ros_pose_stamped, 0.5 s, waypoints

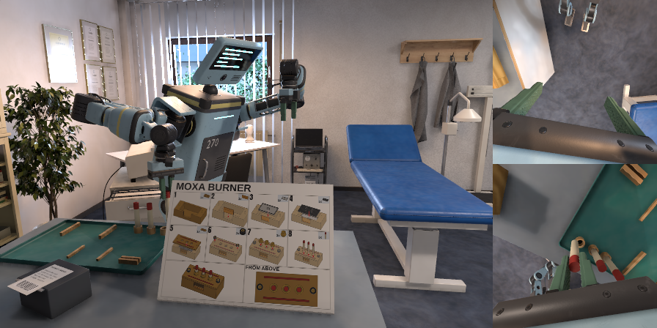R 210 -505 148, 0 -1 -100, -48 -88 1, 17. L 427 61 374, 0 0 -100, 0 100 0, 110. Base. Camera 1009 -1420 512, -46 86 -21, 88 47 -1
right_pose: {position: {x: 0.2104, y: -0.5047, z: 0.1485}, orientation: {x: 0.970, y: -0.245, z: -0.001, w: 0.004}}
right_gripper: {position: 0.0167}
left_pose: {position: {x: 0.4273, y: 0.0606, z: 0.3738}, orientation: {x: 0.000, y: 1.000, z: -0.001, w: 0.000}}
left_gripper: {position: 0.1100}
base: {forward: 0.0000, left: 0.0000, turn_left: 0.000}

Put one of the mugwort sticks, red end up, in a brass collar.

right_pose: {position: {x: 0.3911, y: -0.4448, z: 0.2085}, orientation: {x: 0.915, y: -0.403, z: -0.002, w: 0.002}}
right_gripper: {position: 0.0109}
left_pose: {position: {x: 0.4280, y: 0.0603, z: 0.3734}, orientation: {x: 0.000, y: 1.000, z: -0.001, w: 0.000}}
base: {forward: 0.0001, left: 0.0000, turn_left: 0.000}
